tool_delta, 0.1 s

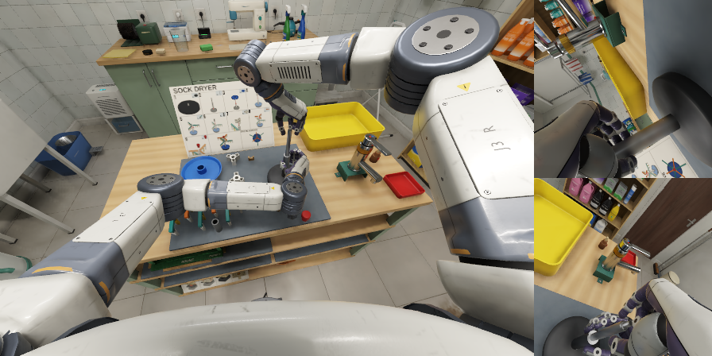R 74 349 471, 0 100 0, 100 0 -2, 15, tips 15 26 124, 15 68 126, 6 43 71, -10 41 62, -21 39 56. L 75 482 466, -45 28 85, -89 -7 -45, 21, tips 15 -29 125, 21 -66 126, 4 -64 126, -13 -62 122, -27 -63 110. Camera 602, 0 78 63, 100 0 0

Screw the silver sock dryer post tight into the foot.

R500500500500500500499t500500500i500500499m500500502r500501502l500500502 L500501500500500500482t505462482i499522492m501510495r501506498l500502500
